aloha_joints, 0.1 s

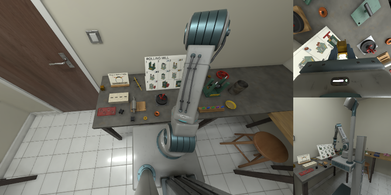R joints 7 31 -24 104 17 48 -93, 510 -217 996, 0 0 -100, -80 59 -1, 28. Torso joints 569. Base. Camera -8 144 1566, 53 -4 -85, -8 -100 0
[0.125, 0.544, -0.423, 1.819, 0.289, 0.835, -1.623, 0.25, 0.569, 0.000, 0.000, 0.000]

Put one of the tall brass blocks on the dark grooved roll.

[0.203, 0.589, -0.495, 1.712, 0.336, 0.919, -1.522, 0.00, 0.569, 0.000, 0.000, 0.000]
